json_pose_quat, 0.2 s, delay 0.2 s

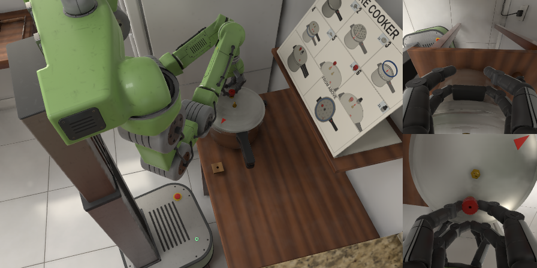R 442 119 972, 0 0 -100, -100 4 0, 17, tips 18 -16 146, 18 17 146, -18 6 143, -18 -5 142. L 465 195 902, -6 -25 -97, 98 -21 0, 43, tips 18 30 147, 18 -30 147, -18 -35 147, -18 34 147. Base. Camera 25 -636 1911, 20 54 -82, 91 -42 -5
{"right": {"position": [0.442, 0.119, 0.972], "rotation": [0.000, 0.692, -0.722, 0.002], "gripper": 0.017, "thumb": [0.018, -0.016, 0.146], "index": [0.018, 0.017, 0.146], "middle": [-0.018, 0.006, 0.143], "ring": [-0.018, -0.005, 0.142]}, "left": {"position": [0.465, 0.195, 0.902], "rotation": [0.080, 0.771, 0.624, -0.102], "gripper": 0.043, "thumb": [0.018, 0.030, 0.147], "index": [0.018, -0.030, 0.147], "middle": [-0.018, -0.035, 0.147], "ring": [-0.018, 0.034, 0.147]}, "base": [0.000, 0.000, 0.000]}

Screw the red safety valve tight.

{"right": {"position": [0.456, 0.111, 0.972], "rotation": [-0.001, 0.294, -0.956, 0.002], "gripper": 0.002, "thumb": [0.018, 0.005, 0.136], "index": [0.018, -0.012, 0.132], "middle": [-0.018, -0.012, 0.134], "ring": [-0.018, 0.011, 0.133]}, "left": {"rotation": [0.081, 0.771, 0.624, -0.101], "gripper": 0.044, "index": [0.018, -0.030, 0.146], "middle": [-0.018, 0.006, 0.132], "ring": [-0.018, -0.006, 0.132]}}
